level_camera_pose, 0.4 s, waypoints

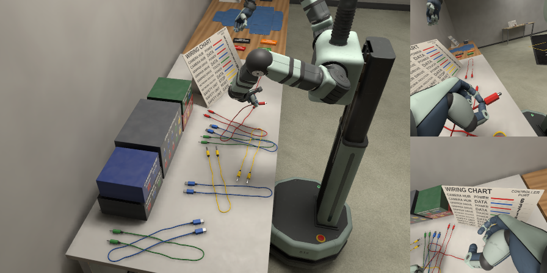R 167 719 1662, -8 53 -84, -56 68 48, 14, tips 14 20 91, 14 58 92, 5 37 62, -8 34 56. L 231 926 1319, 58 82 1, 2 0 -100, 0, tips 14 -30 91, 16 -44 93, 5 -38 53, -8 -36 47. Base. Camera 1867, -1 65 76, 100 1 0
R542680665492553416444568548014t500500500i500500500m500500500r500500500 L558731580558582501502500400000t500500500i500500500m500500500r500500500 B500500500

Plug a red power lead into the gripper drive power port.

R542680666492553415444568548014m500500501 L554730566556581483473499404000t501491495i501509494m500500499
